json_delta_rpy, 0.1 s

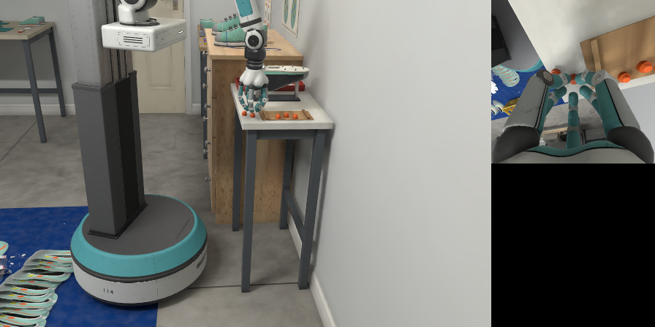R 503 16 859, 0 0 -100, 61 -79 0, 23, tips 0 -20 147, 19 -7 146, 11 16 147, -11 16 147, -19 -6 147. Camera 830 -1531 1379, -20 88 -43, 97 23 3

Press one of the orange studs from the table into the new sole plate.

{"arm": {"position": {"x": -0.4, "y": -0.1, "z": -6.8}}}
